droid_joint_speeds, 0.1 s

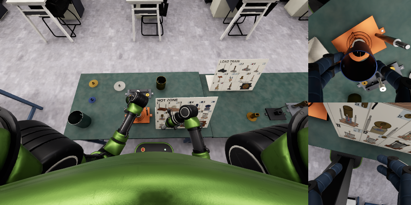R joints -12 -26 127 41 -104 91, 268 -110 181, 0 0 -100, 35 -94 0, 68, tips 0 -43 145, 12 42 146, -12 41 146. L joints -27 -10 113 -39 -96 -104, 403 134 171, 0 -1 -100, 56 83 -1, 57, tips 0 37 145, 12 -37 146, -12 -37 146. Torso joints 805. Base. Head 0 66. Camera 91 0 968, 41 0 -91, 0 -100 0

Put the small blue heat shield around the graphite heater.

[0.00, 0.00, 0.00, 0.00, 0.00, 0.00, 0.46, 0.000, 0.000, 0.000, 0.000, 0.000, 0.000, 0.000, 0.000, 0.000, -0.02, -0.04, -0.10, 0.00, 0.22, -0.08, 0.67, 0.000, 0.000, 0.000, 0.000, 0.000, 0.000, 0.000, 0.000, 0.000, 0.000, 0.000, 0.000, 0.00, 0.00, 0.00]
